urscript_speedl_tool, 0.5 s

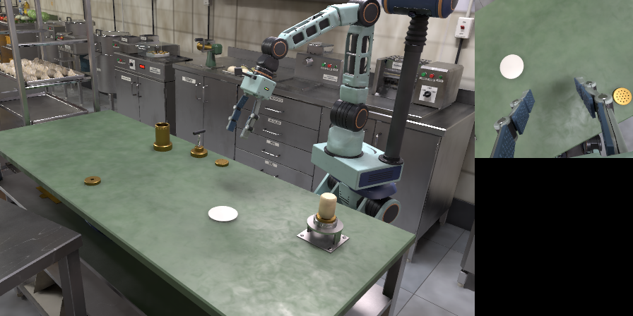R 23 437 1275, -37 90 -23, -53 0 85, 73. Base. Camera 644, 2 39 92, 100 -4 0

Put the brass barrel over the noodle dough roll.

speedl(in_tool([0.018, 0.232, 0.037, -0.18, -0.01, 0.37]), a=5)
rq_move(112)
set_base([0.000, 0.000, 0.000])
